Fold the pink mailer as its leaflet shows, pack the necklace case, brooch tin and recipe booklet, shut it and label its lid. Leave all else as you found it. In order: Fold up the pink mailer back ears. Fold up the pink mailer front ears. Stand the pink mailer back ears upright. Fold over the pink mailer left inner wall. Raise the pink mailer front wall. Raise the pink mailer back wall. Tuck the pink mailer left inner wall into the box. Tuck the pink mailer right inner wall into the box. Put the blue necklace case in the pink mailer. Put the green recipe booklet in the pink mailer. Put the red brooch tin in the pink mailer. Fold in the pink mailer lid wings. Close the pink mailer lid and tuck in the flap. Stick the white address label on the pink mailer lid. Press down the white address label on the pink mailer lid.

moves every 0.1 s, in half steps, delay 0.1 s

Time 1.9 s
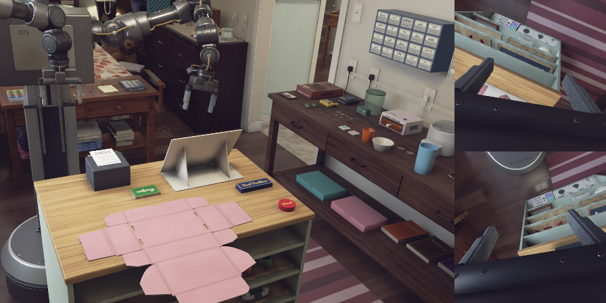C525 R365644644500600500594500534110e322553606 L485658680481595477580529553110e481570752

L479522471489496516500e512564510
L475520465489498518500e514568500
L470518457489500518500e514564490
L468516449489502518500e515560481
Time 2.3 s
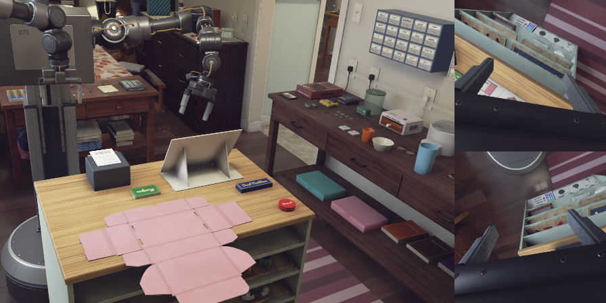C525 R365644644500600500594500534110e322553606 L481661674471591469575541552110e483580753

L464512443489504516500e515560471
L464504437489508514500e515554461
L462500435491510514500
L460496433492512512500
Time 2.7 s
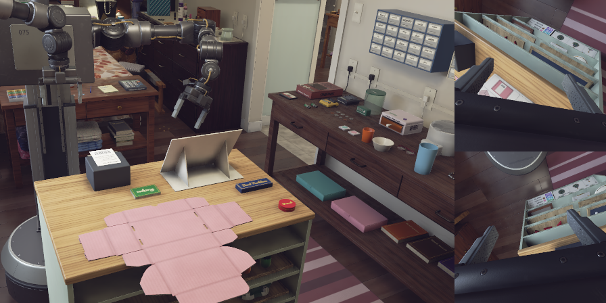C525 R366644644500600500594500534110e322553606 L473663661458583464571555544110e487595745

L461490429494512510500e516532439
L462486431496514506500e514516433
L466480433496514502500e514500431
L470478437498514500500e509496430
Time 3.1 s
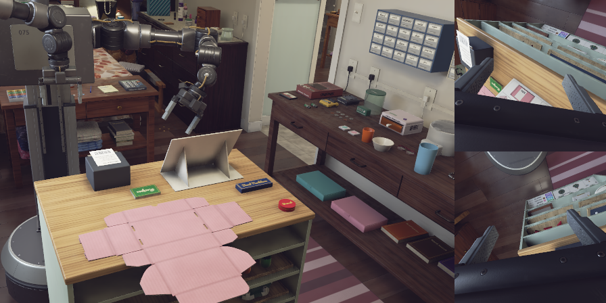C525 R366644644500600500594500534110e322553606 L465661646451580466572560536110e490599732

L476478443502512498500e507488428
L482478449504512494500e501476430
L490476452506510490500e504464432
L499476458507508486500e498456434
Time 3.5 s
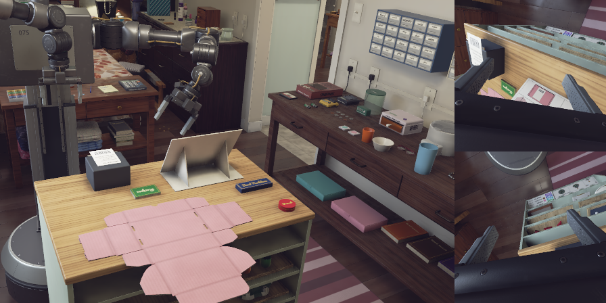C525 R366644644500600500594500534110e322553606 L461656635451582472577556531110e491594717

L507474464509506482500e494450436
L513470470507504480500e490446446
L521466475507502480500e488444454
L527462479507500478500e485436459
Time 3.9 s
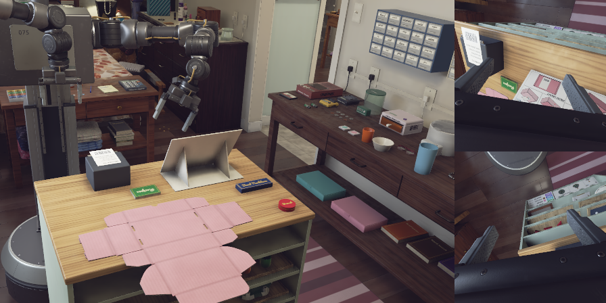C525 R365644644500600500594500534110e322553606 L464650629462590478584544531110e489583706

L533458483507498478500e483432467
L536454487507496476500e481434473
L540450491507494476500e479434477
L542448495505494476500e477436483
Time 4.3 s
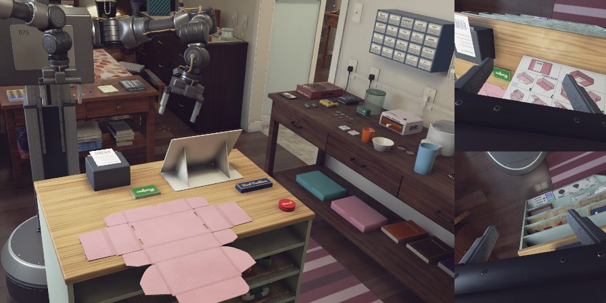C525 R365644644500600500594500534110e322553606 L471641626477596482590528535110e485570700

L542448499503492478500e478438489
L540448501503492480500e476440493
L538448503503492480500e476446495
L536452505503492482500e478454499
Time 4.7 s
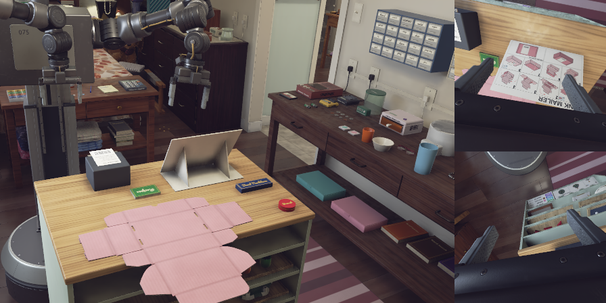C525 R366644644500600500594500534110e322553606 L480630626493598484591513540110e480558698

L532454507501492484500e480458503
L528458509501492486500e482462505
L524464509502494488500e484468505
L520470507500494490500e488474502
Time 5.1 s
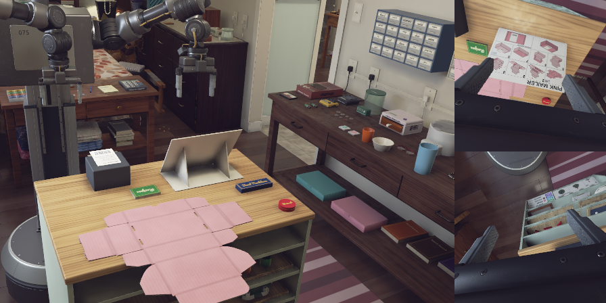C525 R365644644500600500594500534110e322553606 L485623627502599484589505545110e477552699

L516478503500496492500e490482502
L512484504500496494500e492488502
hold
hold
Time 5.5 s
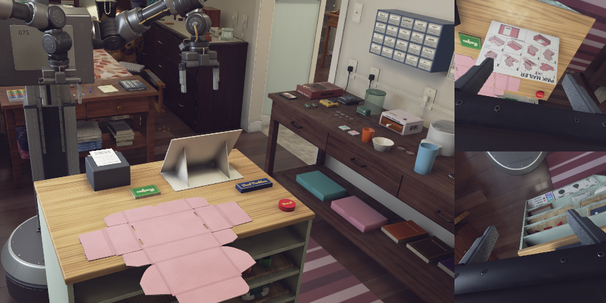C525 R365644644500600500594500534110e322553606 L489618628508598484588501548110e475547700

hold
B500500501
B500500507
B501500518
B501500530
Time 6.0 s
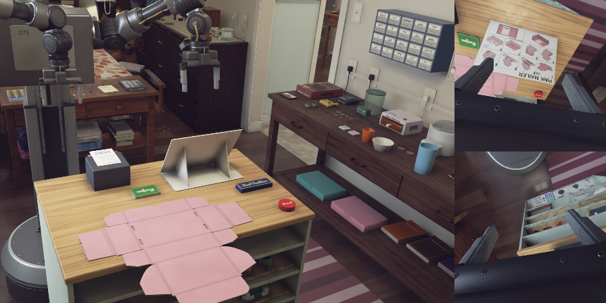C525 R366644644500600500594500535110e323553606 L489618630508598485587500549110e475547701

L504500504500500500500 B502500540
L504500506 B502500549
B502500558
R500500502 B503500565
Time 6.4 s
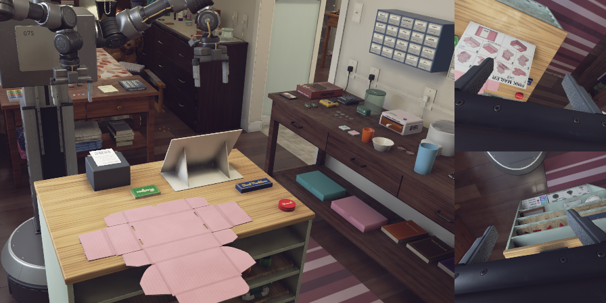C525 R375644649500600500589500546110e335553605 L500618651510598486580500560110e476547717

L500498504 B503500571
B503500575
B503500578
R500498502 B504500580
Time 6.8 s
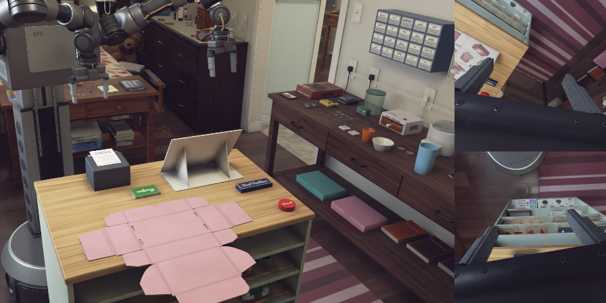C525 R390644661500600500575500567110e364553610 L511618693513598489564500577110e471547754

B503500581
B503500578
B504500577
B504500572
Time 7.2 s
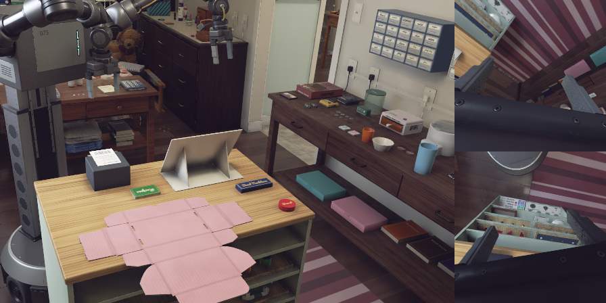C525 R397643674501600500559499580110e382553617 L508615730516598492547500588110e462548777

L530526501 B503500564
B503500555
B502500547
L492492500 B501500537
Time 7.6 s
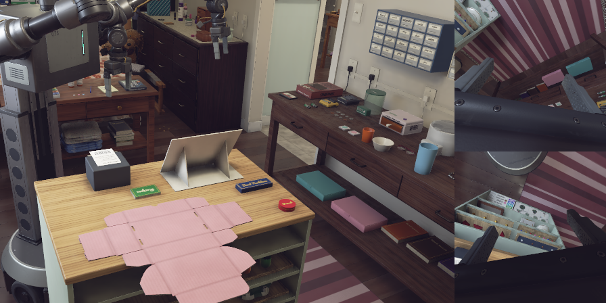C525 R408644686499600500544500590110e402554630 L507619762516599495529500596110e449549801

R496500504 L496498500 B500500525
L508506502 B500500514
R510506504 L514510500 B503500505
B511500501
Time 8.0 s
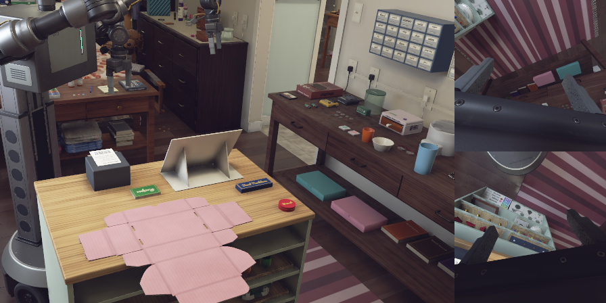C525 R408644692500600500537500593110e409554637 L502618773517598496523500597110e441549811

B524500502
R508504492 B537500505
B549500507
B557500508
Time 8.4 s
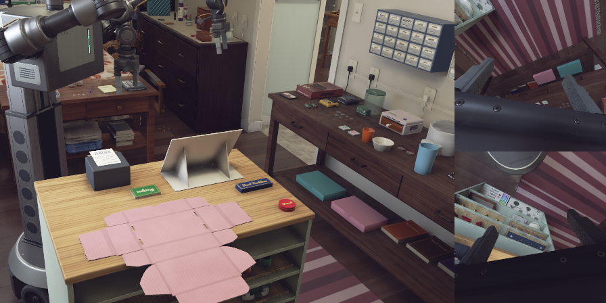C525 R418643690501600499537501593110e418554631 L511617773518598495522501598110e450548806

B561501509
B561501509
B558500507
B550500505
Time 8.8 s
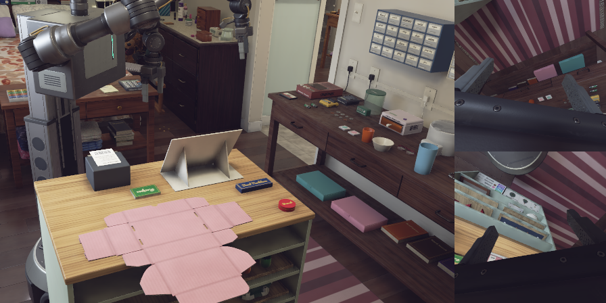C525 R445644677500600501535499594110e443555623 L536618761517599498520499598110e472548798

L495506536 B540500506
B527500505
B514500505
B505501503
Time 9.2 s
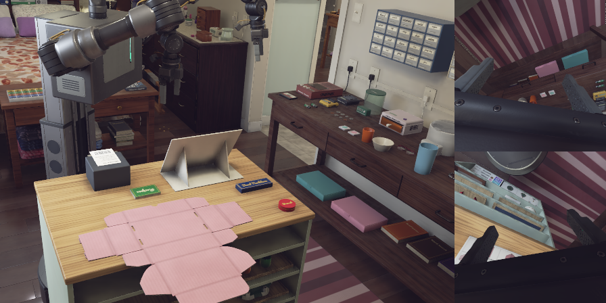C525 R459644680500600498533502594110e461554622 L549620766517598495518502598110e485549798

B502500487
B503500471
R518514443 L520502437 B505500458
L513500460 B506500448
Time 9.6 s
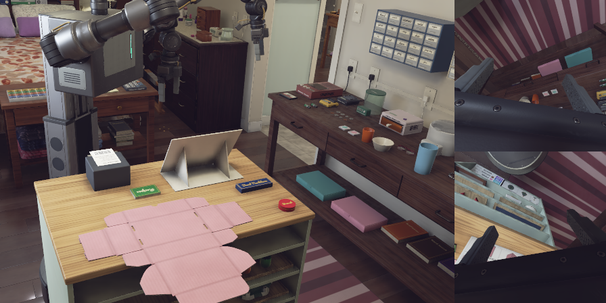C525 R459644671500600500540501592110e457555607 L555619750517598495525501597110e496547783

L500494494 B507500440
B507500434
B508500429
R514498558 L516520563494500502500 B509500425
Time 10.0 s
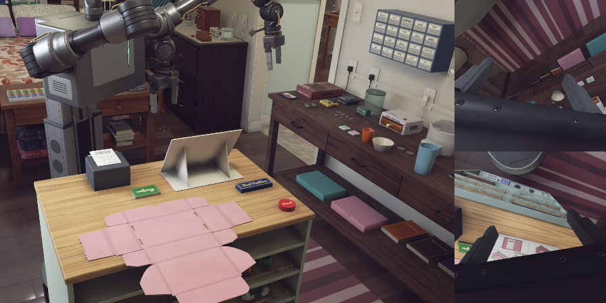C525 R455644649501600503555498584110e449554603 L563616710517599495541497591110e510548769

B509500424
B510500421
B510500422
B510500426
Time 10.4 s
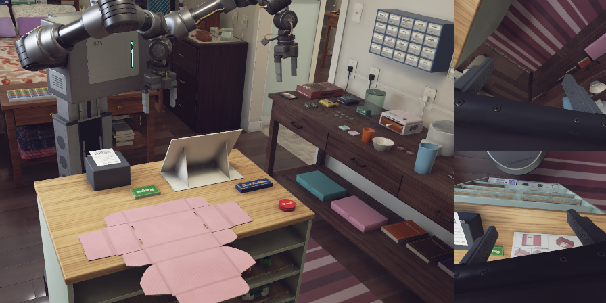C525 R451644637500600499574501567110e427553589 L571619670513598489563501578110e531550732

B509500431
B508500439
B507500448
L523512519 B505500459
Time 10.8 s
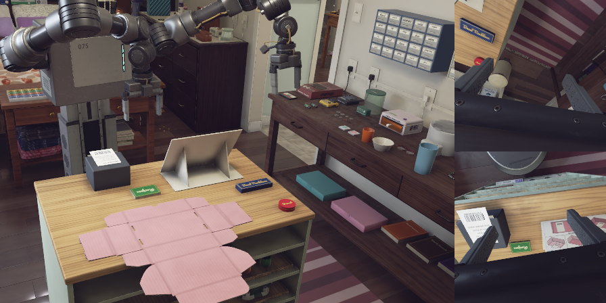C525 R439644622501600500585499552110e411553582 L563617632512598487576499564110e539550702

B504500471
R504502496 L504502494 B503500482
L496496496
hold
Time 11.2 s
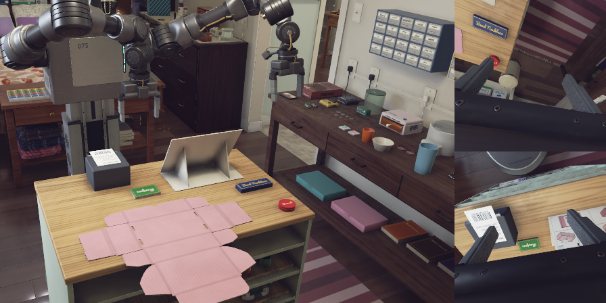C525 R437644618500600500588500547110e406553580 L562618620511599487580499560110e541550692

L508502510
hold
hold
hold
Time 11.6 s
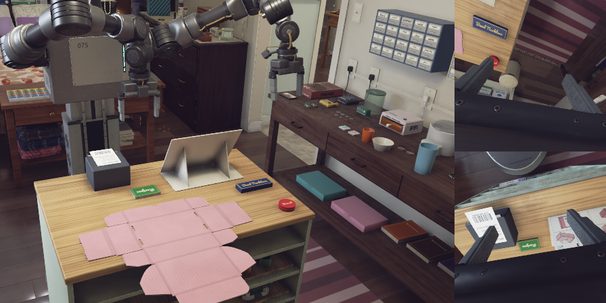C525 R438644620500600500588500547110e406553580 L563618623510599486580500560110e541550693

hold
hold
hold
hold
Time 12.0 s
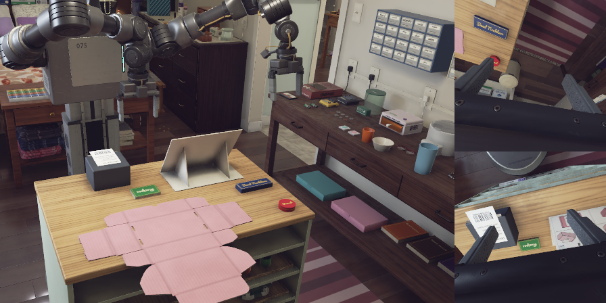C525 R438644619500600500588500547110e406553580 L562618622511598486580500560110e541550693

R504500490500508500460 L502506496500506498460
R503496476498516498460 L495510484502516496460
R506490452496532496460 L491516468502530494460
R509486430496546494460 L484522451502544490460
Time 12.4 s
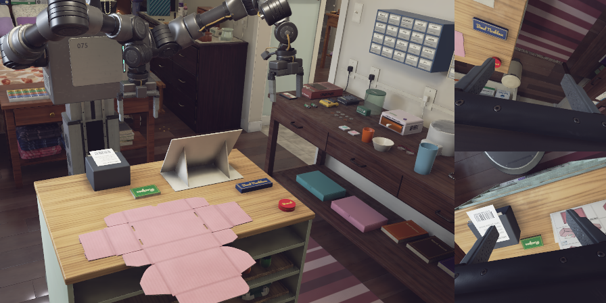C525 R438643616501600499591499540100e405553579 L561619621512598486584497554099e541550693

R513480403494564492460e404470437 L480530433504562488460
R512476386492576490460e396462442 L473536417505574484460e479488417
R512474376492582490460e396472440 L471540411505582482460e483502409
R511476372494584488460 L469542409503584480460e481506407
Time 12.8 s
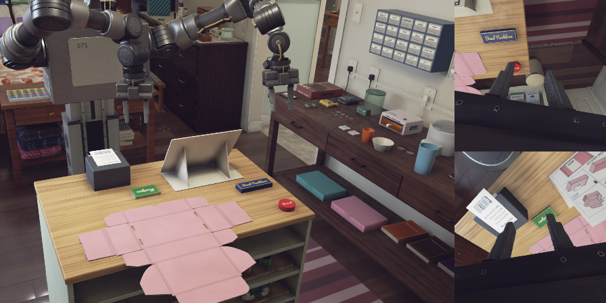C525 R439638596505600493600494494043e396549574 L556625606515597483599487511041e540551683

R513482369494586486465e404486445 L469544407505586480466e474508401
R513488369493586484500e408488451 L469544407507586478500e466506397
R511492368493586480500e412502447 L469542407507586478500e462510395
R511496368495586478500e416518443 L467542409507584476500
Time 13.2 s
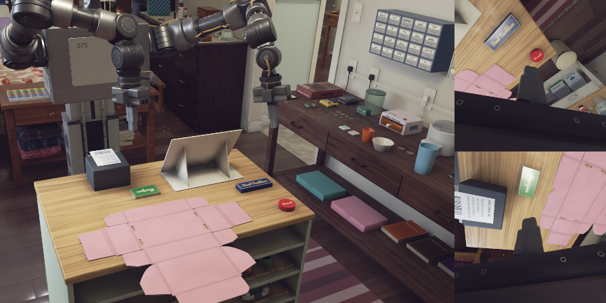C525 R441634566509598484572482433000e386547567 L548634585518596477579473446000e538558665

R511502366495586476500 L467542407507584474500
R511506368495584476500 L467542407507584474500e444510394
R511514368497584476500 L469542407509584472500e438514392
R513524369497582474500 L469544409509582472500e432518392
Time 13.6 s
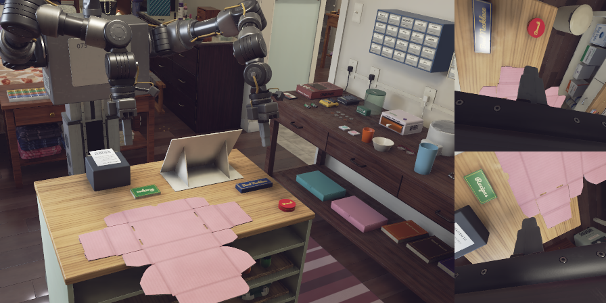C525 R442635542513596476524474407000e382551563 L542642568520594472536467413000e534562653

R511540374497580472500 L469542409511582470500e424520395
R512550376499578470500 L467542407511582468500e418528395
R512560380501574470500 L467542407511582468500e410530397
R510564384501570470500 L469542409511580466500e406538401
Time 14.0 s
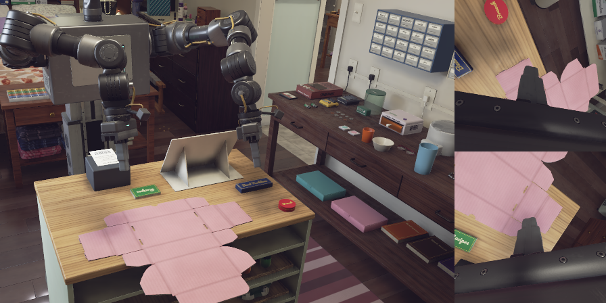C525 R444643517516594468465475410000e382563557 L534650549522592468474474407000e524569637

R512566386499568468500 L471540411511578466500e398544404
R512564389499566470500 L471538415511574468500e395554410
R509558404499560474500 L473532427509564472500e399558422
R509548422499548478500 L480528443507552476500e402548433
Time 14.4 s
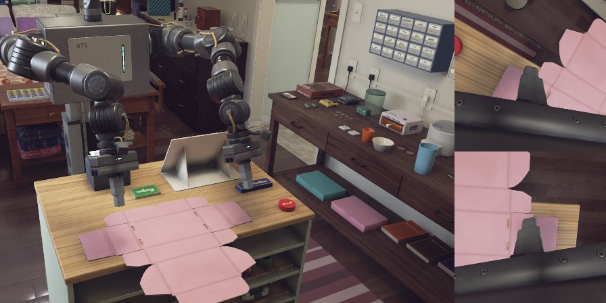C525 R445657492518590460420490441000e389582555 L527659529524589462422495438000e508583619

R510534446497532484500 L489520464505536484500e414534447
R509522468498520490500 L493510480502522490500
R507510484
L500504502
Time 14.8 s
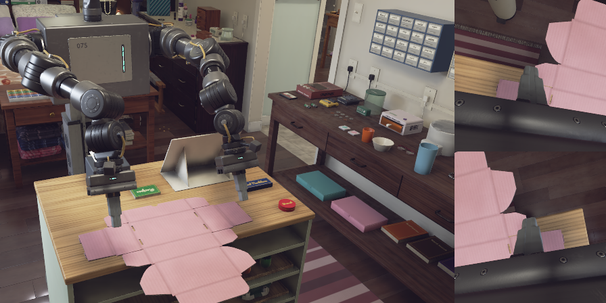C525 R445661484518588457410497456000e393589557 L525662523524588460412503453000e502588615

L502502504500500500500
L502504504
hold
hold
